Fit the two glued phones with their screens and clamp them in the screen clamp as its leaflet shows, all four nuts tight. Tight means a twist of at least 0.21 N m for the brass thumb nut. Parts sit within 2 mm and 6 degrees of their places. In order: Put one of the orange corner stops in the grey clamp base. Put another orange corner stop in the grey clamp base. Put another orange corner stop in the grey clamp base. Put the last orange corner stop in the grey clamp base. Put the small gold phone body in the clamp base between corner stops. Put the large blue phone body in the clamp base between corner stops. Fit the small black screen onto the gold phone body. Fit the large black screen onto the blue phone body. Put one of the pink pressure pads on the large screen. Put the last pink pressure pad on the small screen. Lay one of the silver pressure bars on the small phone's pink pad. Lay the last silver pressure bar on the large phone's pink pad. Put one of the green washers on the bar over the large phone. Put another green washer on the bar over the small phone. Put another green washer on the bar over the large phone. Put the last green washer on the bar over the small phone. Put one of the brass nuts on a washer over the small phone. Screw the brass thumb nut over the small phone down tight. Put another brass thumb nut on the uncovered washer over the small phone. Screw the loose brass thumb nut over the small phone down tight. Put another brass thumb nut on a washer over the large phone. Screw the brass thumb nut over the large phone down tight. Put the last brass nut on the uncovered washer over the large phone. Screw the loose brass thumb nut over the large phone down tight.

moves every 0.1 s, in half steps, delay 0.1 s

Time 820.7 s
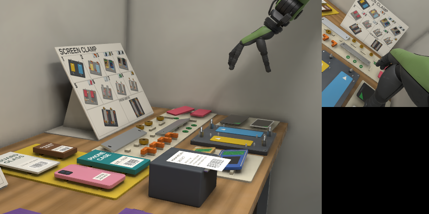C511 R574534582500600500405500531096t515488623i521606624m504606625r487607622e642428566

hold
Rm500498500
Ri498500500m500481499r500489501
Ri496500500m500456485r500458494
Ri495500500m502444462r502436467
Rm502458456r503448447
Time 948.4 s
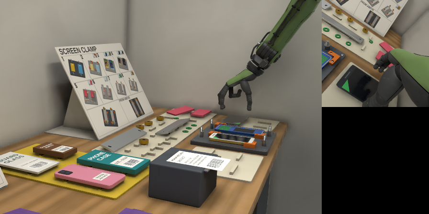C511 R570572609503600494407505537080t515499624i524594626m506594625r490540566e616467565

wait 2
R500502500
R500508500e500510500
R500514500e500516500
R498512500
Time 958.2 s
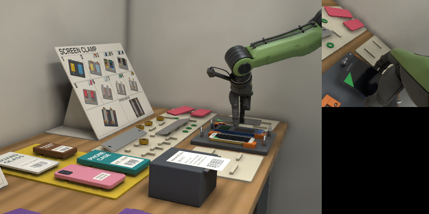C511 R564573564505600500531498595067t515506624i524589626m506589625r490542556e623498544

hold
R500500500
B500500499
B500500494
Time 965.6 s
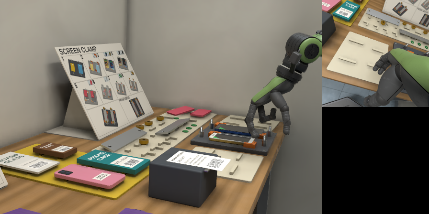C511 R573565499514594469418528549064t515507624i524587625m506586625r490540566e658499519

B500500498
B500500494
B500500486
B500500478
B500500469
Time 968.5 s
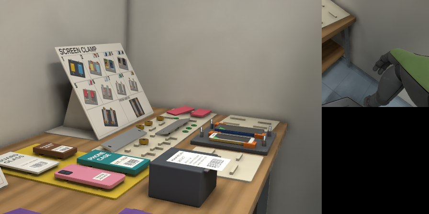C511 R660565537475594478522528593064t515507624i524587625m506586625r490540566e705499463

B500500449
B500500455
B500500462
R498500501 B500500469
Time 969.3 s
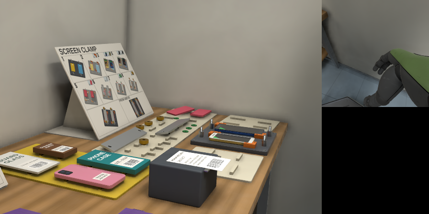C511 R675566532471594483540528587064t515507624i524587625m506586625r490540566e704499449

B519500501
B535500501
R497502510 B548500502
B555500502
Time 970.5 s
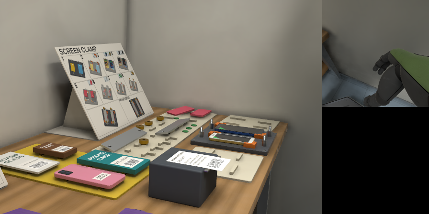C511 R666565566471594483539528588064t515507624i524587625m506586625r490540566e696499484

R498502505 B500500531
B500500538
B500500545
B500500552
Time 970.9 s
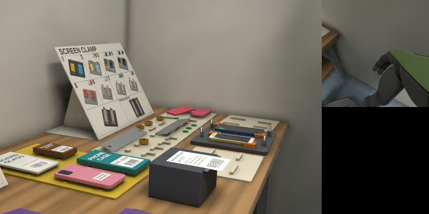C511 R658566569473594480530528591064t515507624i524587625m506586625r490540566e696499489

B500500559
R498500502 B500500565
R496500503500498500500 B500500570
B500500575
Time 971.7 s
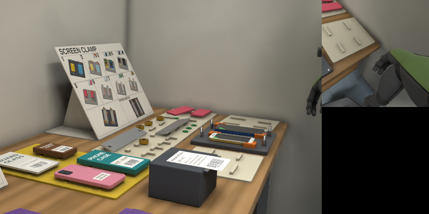C511 R627565572483594471492528596064t515507624i524587625m506586625r490540566e693499512

B500500589
B500500590
B500500589
B500500589
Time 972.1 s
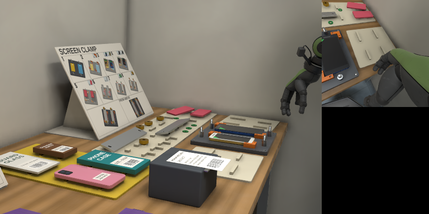C511 R607566568491594468468528591064t515507624i524587625m506586625r490540566e686499526

B500500587
B500500585
B500500582
B500500579
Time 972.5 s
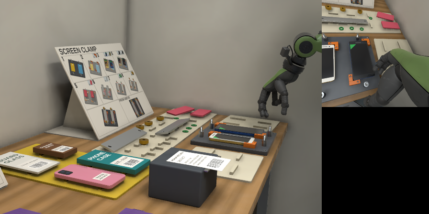C511 R589566559499594466447528580064t515507624i524587625m506586625r490540566e676499538

B500500574
B500500569
B500500563
B500500558
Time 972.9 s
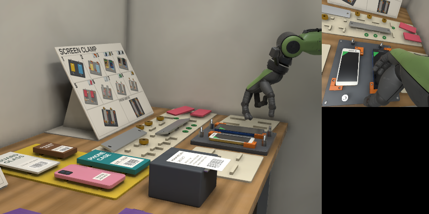C511 R576566548506594467432528567064t515507624i524587625m506586625r490540566e665499546

B500500551
B500500544
R501500502 B500500536
B500500530
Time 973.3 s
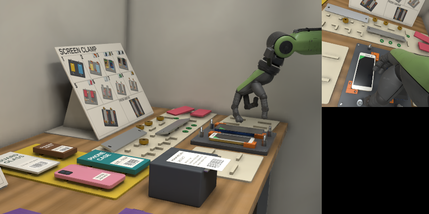C511 R569566540511594468423528557064t515507624i524587625m506586625r490540566e657499550

B500500522
B500500514
R502500499500502500500
hold
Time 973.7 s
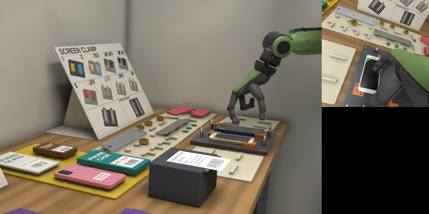C511 R566566536512594469420528553064t515507624i524587625m506586625r490540566e653499552

hold
R500498500
hold
hold
hold
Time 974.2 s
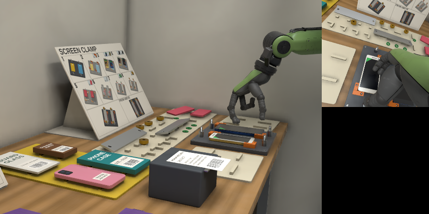C511 R567565536512594468420528553064t515507624i524587625m506586625r490540566e653499552

R480502525505498501500
R458504552514496504500
R443506574516496504500
R438508584519498505500
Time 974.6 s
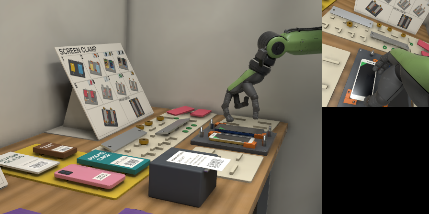C511 R561566543511596474419524554064t515507624i524587625m506586625r490540566e649500556

R438506593521500504500
R439504595521502504500
R443504597518504503500
R444504599518504503500
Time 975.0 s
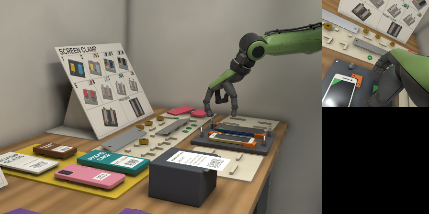C511 R549568562509599487419514556064t515507624i524587625m506586625r490540566e638500567

R448504602518506503500
R450504602517506502500
R451502604515508503500
R454502605515508503500
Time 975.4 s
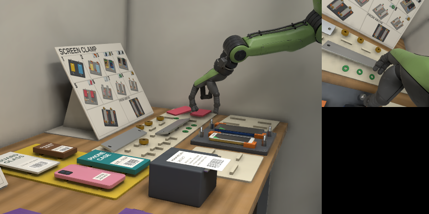C511 R538569582507600498421506561064t515507624i524587625m506586625r490540566e627498576

R458500607515510503500
R461500608514510504500
R464500610514510504500
R469502610513510502500
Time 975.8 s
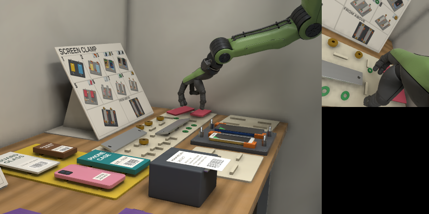C511 R530570604505600508425498566064t515507624i524587625m506586625r490540566e617496582

R473500610511512503500
R475498609509512504500
R482498601509512504500
R487502586506510503500
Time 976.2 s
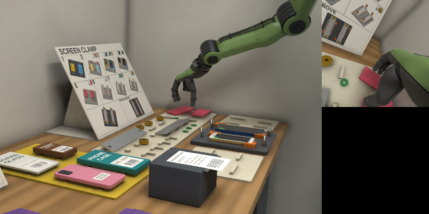C511 R524571626504599514431492572064t515507624i524587625m506586625r490540566e606493585

R495508563
R499514538501504502500
R501510518
hold
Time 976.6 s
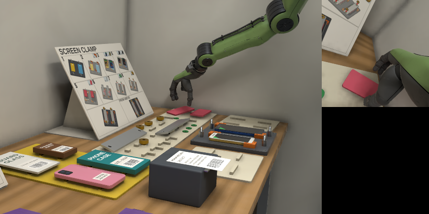C511 R523573637503599516434490575064t515507624i524587625m506586625r490540566e598492585

hold
hold
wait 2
R500500500
R499500503
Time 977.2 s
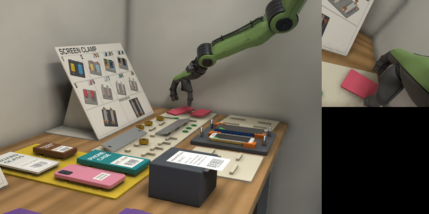C511 R523573637503599516434490575064t515507624i524587625m506586625r490540566e597492585

hold
hold
hold
R499518498498498497500
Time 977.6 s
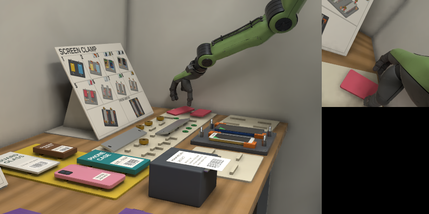C511 R523573638503599516434490575064t515507624i524587625m506586625r490540566e596492585

R497534499497496495500
R496538498
R497530499497498499500
R500520500498498501500
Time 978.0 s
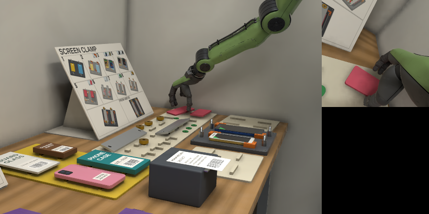C511 R523580637505599515433493574064t515507624i524587625m506586625r490540566e590492582

R503512501
R502506499
hold
hold
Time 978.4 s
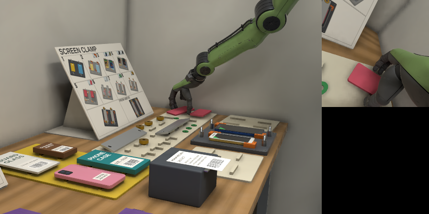C511 R523582638504599514432493573064t515507624i524587625m506586625r490540566e586492580

R500500500500500500500t500504500i500496500m500496500
Rt500505500i500495500m500495500
Ri500495500m500495500
Rt500505500i500495500m500495500
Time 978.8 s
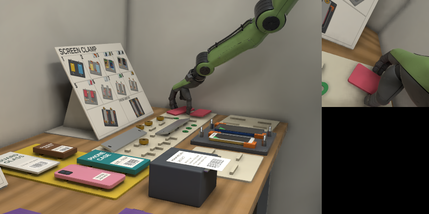C511 R523582637504599514432493573057t515510624i524583625m506582626r490540566e586492580

Rt500504500i500495500m500495500
Rt500504500i500495500m500495500
Rt500504500i500495500m500495500
Rt500499500i500498500m500500499
Rt500504500m500498499r500500499
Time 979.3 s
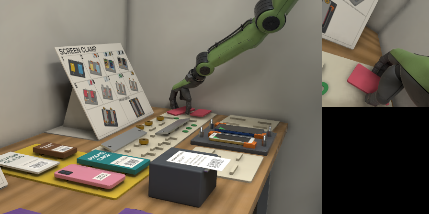C511 R523582637504599514432493573049t515513624i524577626m506577626r490540566e586492580

Rt500509499i500497499m500496499r500500497
Rt500510499
Rt501510499i500496499m500495499r500500497
Rr500500497
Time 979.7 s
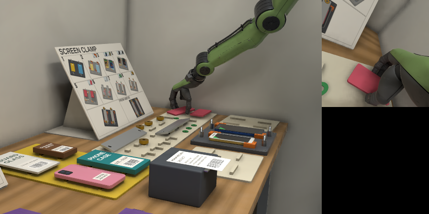C511 R523582637504599514432493573048t515514624i524577625m506577625r490540564e586492580

Ri499495500
Rr500500497
R500498500
R500492500r500501497
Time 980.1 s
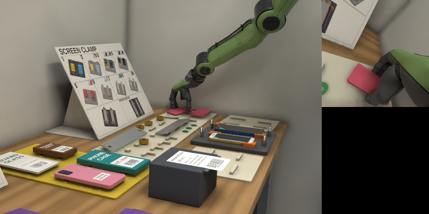C511 R523582638504599514432493573048t515514624i523577625m506577625r490540560e586492580

R500482500503500501500
R498462501503502501500
R501448497504506500500r500501498
R520456475498516501500
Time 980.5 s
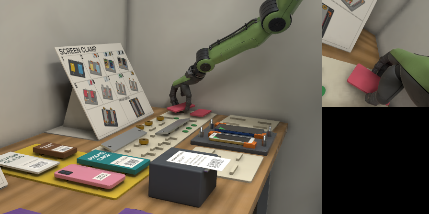C511 R522577638504599516433491574048t515514624i523577625m506577625r490541558e591492582

R543476446491526501500
R558492432488534500500
R563498429488538500500
R566504430488540500500
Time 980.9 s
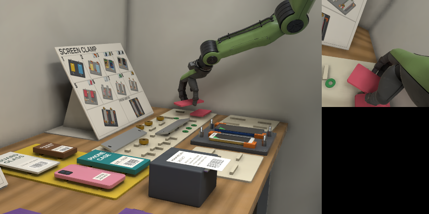C511 R531572628506599509448495585048t515514624i523577625m506577625r490542556e605492586

R566504434488540500500
R567504436491540501500
R569502440493542500500
R570502441493542500500
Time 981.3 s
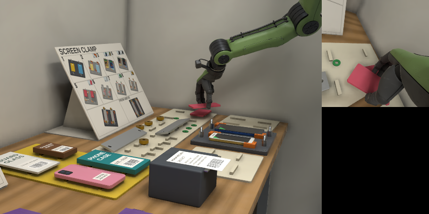C511 R545572614507600501474501596048t515514624i523577625m506577625r490542556e616493585

R569504444496542500500
R570504448496540500500
R570502448497540499500
R571502450499540498500
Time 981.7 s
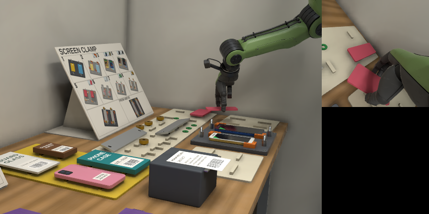C511 R559572603506600496502504600048t515514624i523577625m506577625r490542556e624494583

R572502452500540500500
R574500455502540499500
R575500457503540498500
R575500457504540500500
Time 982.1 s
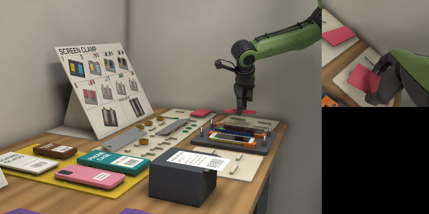C511 R574572594504600495531503595048t515514624i523577625m506577625r490542556e632495579

R577502458504540500500
R573500463506536499500
R563502469505532497500
R544512477503524498500
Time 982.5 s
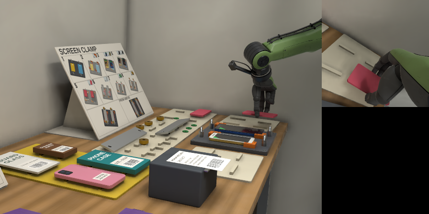C511 R589571587503600498555500584048t515514624i523577625m506577625r490542556e641495574

R529520483502518499500
R514516492
R505506497500504500500
hold
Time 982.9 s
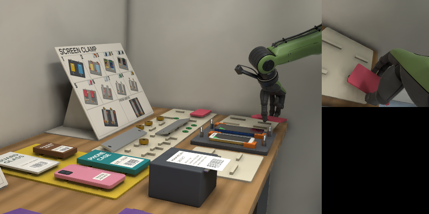C511 R595574584504600499564498577048t515514624i523577625m506577625r490542556e643496571

hold
Rt499509499i500496499r500501499 B500500501
B500500510
B500500526
R497500499 B500500545
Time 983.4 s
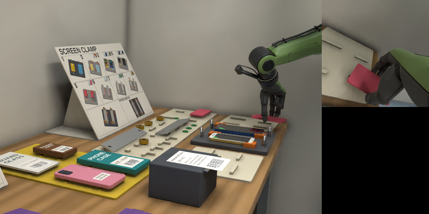C511 R594574584504600499563499577048t515514624i524577625m506577625r490543556e643496571

B500500559
B500500567
B500500568
Rt501509499 B500500562
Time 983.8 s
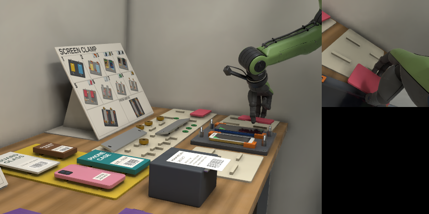C511 R580574576504600499551499586048t514514624i524577625m506577625r490543555e631496571

B500500551
B500500534
B500500516
hold
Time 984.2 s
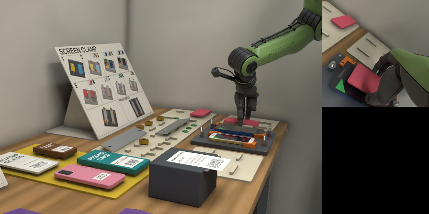C511 R568574567504600500537498593048t515514624i524577625m506577625r490543555e619496570

R502500502
hold
hold
hold
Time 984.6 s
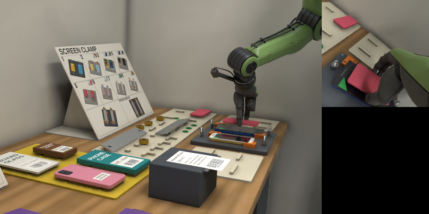C511 R568574567504600500537499593048t515514624i524577625m506577625r490543555e618496570

R498506498
R496514499500502500500
R496516499t502510500
R498514500
